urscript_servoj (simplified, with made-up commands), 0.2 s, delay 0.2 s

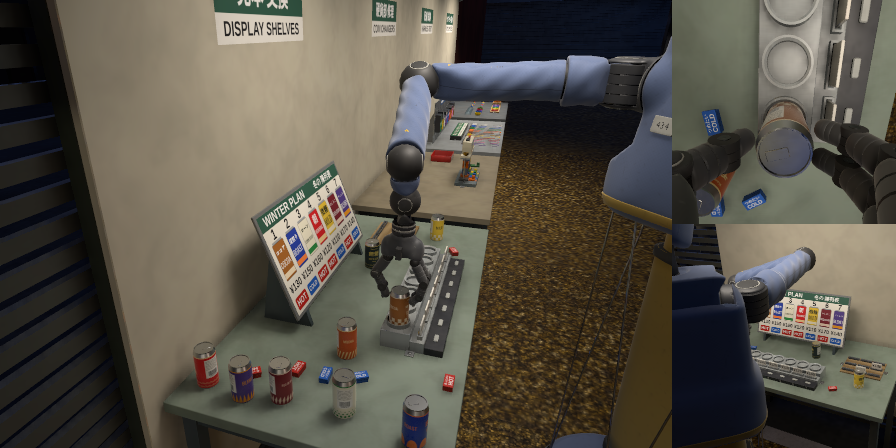R joints 92 40 -111 101 -70 -4 12, 750 -239 147, 1 -1 -100, -75 66 -1, 55, tips 0 -40 177, 15 38 178, -15 38 178. Torso joints 902. Base. Camera 1285 725 797, -32 -87 -38, -94 35 -1
servoj([1.5970, 0.6935, -1.9388, 1.7659, -1.2282, -0.0655, 0.2059])
rq_move(163)
set_thumb([0.000, -0.040, 0.177])
set_index([0.015, 0.038, 0.178])
set_middle([-0.015, 0.038, 0.178])
set_torso([0.902])
set_base([0.000, 0.000, 0.0000])

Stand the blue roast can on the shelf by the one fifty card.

servoj([1.6337, 0.6545, -1.9108, 1.7617, -1.2685, -0.0257, 0.2295])
rq_move(149)
set_thumb([0.000, -0.044, 0.177])
set_index([0.015, 0.042, 0.178])
set_middle([-0.015, 0.042, 0.178])
set_base([0.000, 0.000, 0.0002])
